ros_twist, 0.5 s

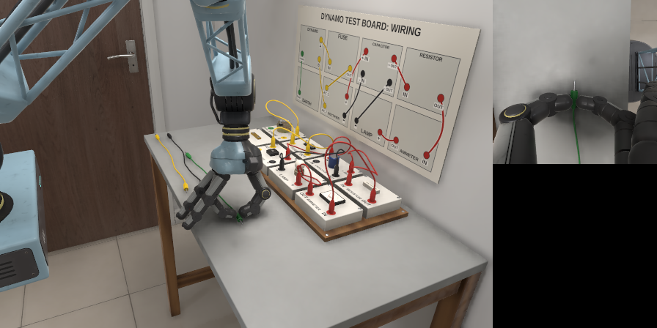R 552 -20 9, -11 -25 -96, -99 15 8, 4, tips 0 -16 158, 30 119 162, 0 12 160, -30 122 160. Camera 241 -652 503, 42 79 -46, 89 -46 0

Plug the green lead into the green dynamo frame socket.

twist: {linear: {x: 0.004, y: 0.008, z: 0.195}, angular: {x: 0.03, y: 0.00, z: 0.00}}
gripper: {position: 0.000}
thumb: {thumb_x: 0.000, thumb_y: 0.005, thumb_z: -0.001}
index: {index_x: 0.000, index_y: -0.011, index_z: 0.008}
middle: {middle_x: 0.000, middle_y: -0.005, middle_z: -0.004}
ring: {ring_x: 0.000, ring_y: -0.018, ring_z: 0.014}
